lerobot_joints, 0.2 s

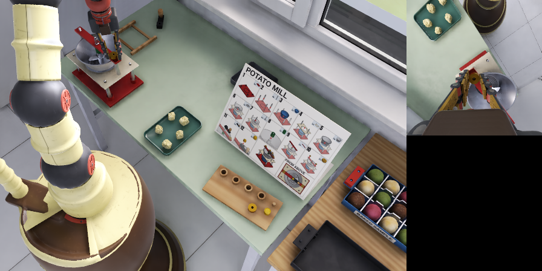R joints -18 9 28 96 0 48 165, 543 162 234, 0 0 -100, -53 85 0, 27. Torso joints 184. Base. Camera -286 -476 1254, 50 18 -85, 33 -94 0
{"j1.pos": -17.5, "j2.pos": 8.9, "j3.pos": 27.7, "j4.pos": 95.7, "j5.pos": 0.0, "j6.pos": 47.7, "j7.pos": 165.3, "grip.pos": 20, "t1.pos": 184.0, "forward.pos": 0.0, "left.pos": 0.0, "turn_left.pos": 0.0}

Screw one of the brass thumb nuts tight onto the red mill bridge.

{"j1.pos": -17.6, "j2.pos": 8.8, "j3.pos": 27.7, "j4.pos": 95.8, "j5.pos": -0.1, "j6.pos": 47.7, "j7.pos": 164.7, "grip.pos": 31, "t1.pos": 183.9, "forward.pos": -0.1, "left.pos": -0.2, "turn_left.pos": 0.0}
